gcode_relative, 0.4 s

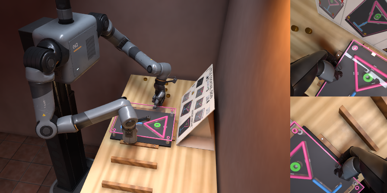R 389 -43 57, -28 79 -55, 15 -53 -83, 1, tips 17 39 123, 24 57 124, 6 57 125, -14 43 57. L 421 197 60, -12 -81 -57, -4 -57 82, 2, tips 17 -43 122, 25 -62 123, 6 -60 124, -14 -43 57. Base. Camera 798 -937 1006, -29 75 -59, 93 37 1

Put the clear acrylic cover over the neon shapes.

T1 G91 G1 X-2.2 Y0.2 Z-9.9 A0.1 B-1.0 C-0.5 S0.0
T2 G91 G1 X-0.3 Y0.1 Z-8.6 A0.1 B-1.0 C-0.5 S0.2
